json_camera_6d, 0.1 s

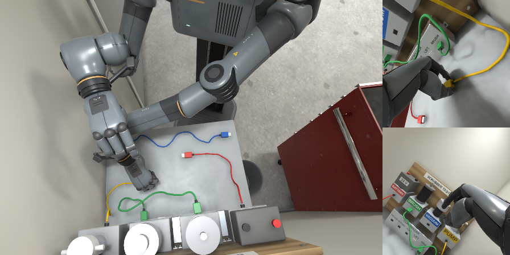R -134 51 461, 24 80 55, 30 48 -83, 7, tips 17 30 124, 25 63 125, 6 44 75, -13 40 67. L -153 188 758, 26 28 92, -43 -82 37, 8, tips 17 -30 124, 25 -64 126, 6 -44 75, -13 -40 67. Base. Camera 792, -1 -37 -93
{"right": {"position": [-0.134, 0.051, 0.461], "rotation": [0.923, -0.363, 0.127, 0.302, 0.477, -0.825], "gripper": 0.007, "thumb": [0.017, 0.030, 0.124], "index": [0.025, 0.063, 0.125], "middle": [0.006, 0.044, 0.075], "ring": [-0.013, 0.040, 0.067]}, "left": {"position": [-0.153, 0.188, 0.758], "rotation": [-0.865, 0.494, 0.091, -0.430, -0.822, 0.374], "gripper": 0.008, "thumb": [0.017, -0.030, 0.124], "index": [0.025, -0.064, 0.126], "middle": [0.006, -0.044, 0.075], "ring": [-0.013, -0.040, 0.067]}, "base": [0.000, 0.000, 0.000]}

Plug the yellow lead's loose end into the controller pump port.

{"right": {"position": [-0.134, 0.051, 0.461], "rotation": [0.923, -0.363, 0.127, 0.302, 0.477, -0.825], "gripper": 0.007, "thumb": [0.017, 0.029, 0.124], "index": [0.025, 0.063, 0.125], "middle": [0.006, 0.044, 0.075], "ring": [-0.013, 0.040, 0.067]}, "left": {"position": [-0.153, 0.188, 0.759], "rotation": [-0.865, 0.493, 0.093, -0.430, -0.823, 0.371], "gripper": 0.000, "thumb": [0.017, -0.033, 0.123], "index": [0.025, -0.060, 0.124], "middle": [0.006, -0.044, 0.074], "ring": [-0.013, -0.040, 0.067]}, "base": [0.000, 0.000, 0.000]}
